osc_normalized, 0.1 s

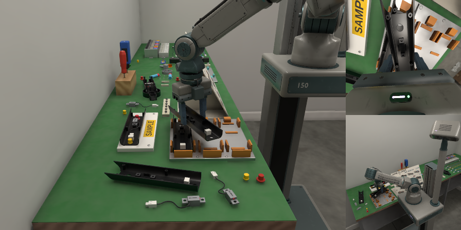R 256 -423 79, -4 6 -100, -47 88 7, 58. Base. Camera 1066 -452 446, -91 -4 -40, -4 100 -1

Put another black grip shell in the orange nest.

[-0.002, 0.045, 0.000, -0.001, 0.000, -0.118, 0.13, 0.000, 0.000, 0.000]
